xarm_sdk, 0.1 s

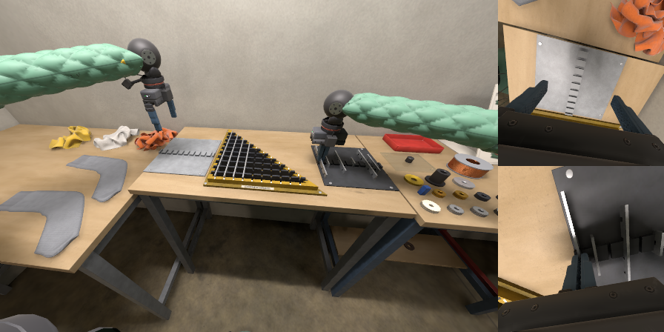R 709 -216 24, 1 0 -100, 0 -100 0, 3. L 716 393 147, 0 0 -100, 100 0 0, 110. Base. Head 6 39. Camera 147 11 414, 77 8 -63, 11 -99 0
right.set_servo_cartesian([709.3, -216.3, 24.5, 179.8, -0.3, 0.0])
right.set_gripper_position(25)
left.set_servo_cartesian([716.1, 392.6, 147.3, 180.0, 0.2, 90.2])
left.set_gripper_position(850)
base.move(0.0, 0.0, 0.0)
head.move(6.2, 38.6)

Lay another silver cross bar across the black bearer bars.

right.set_servo_cartesian([709.6, -216.2, 42.1, 179.8, -0.4, 0.0])
right.set_gripper_position(2)
left.set_servo_cartesian([716.2, 392.5, 147.3, 180.0, 0.1, 90.2])
